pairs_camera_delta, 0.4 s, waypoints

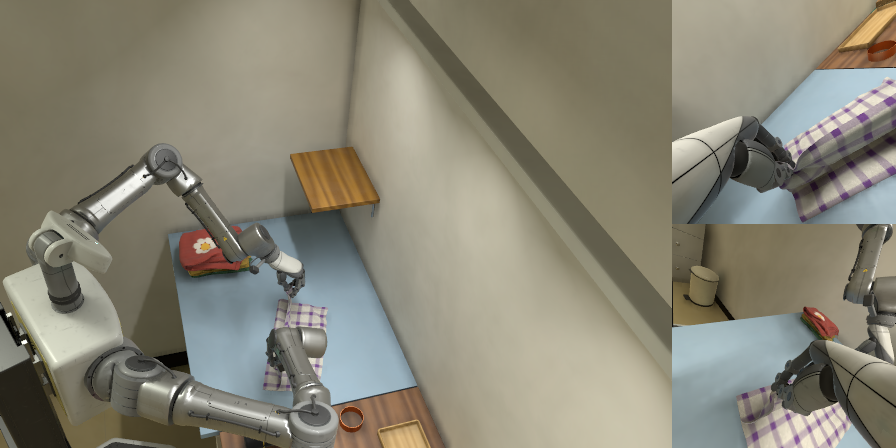R -162 395 1827, -8 73 68, -63 -57 53, 0, tips 20 59 129, 29 62 137, 5 48 131, -11 51 131. L -146 211 2025, -8 73 67, -100 -6 -5, 0, tips 19 -54 132, 26 -60 136, 7 -59 136, -11 -51 132. Base. Camera 2435, 7 -73 -68

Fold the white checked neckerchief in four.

R: position x=+33 y=+20 z=+12 rotation rx=-0.1 ry=+0.1 rz=-0.2 thumb thumb_x=+1 thumb_y=+17 thumb_z=-10 index index_x=-8 index_y=-24 index_z=-11 middle middle_x=+0 middle_y=+0 middle_z=+0 ring ring_x=+0 ring_y=+0 ring_z=+0 | L: position x=+33 y=+16 z=+15 rotation rx=+0.3 ry=+1.2 rz=+0.5 thumb thumb_x=+2 thumb_y=-24 thumb_z=-13 index index_x=-5 index_y=+22 index_z=-10 middle middle_x=-1 middle_y=+11 middle_z=-6 ring ring_x=+0 ring_y=-1 ring_z=+0 | base forward=+0 left=+0 turn_left=+0.0
